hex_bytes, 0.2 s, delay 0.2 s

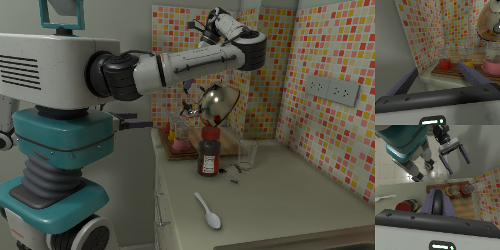R 5 151 932, -40 91 0, 1 0 100, 21. L -189 339 1064, 76 13 63, 64 1 -77, 128. Base. Camera 437, 2 32 95, 100 -5 0

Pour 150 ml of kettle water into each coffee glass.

7AB7FE7D97FA8AF7FAFFF800800800800800800000800800800
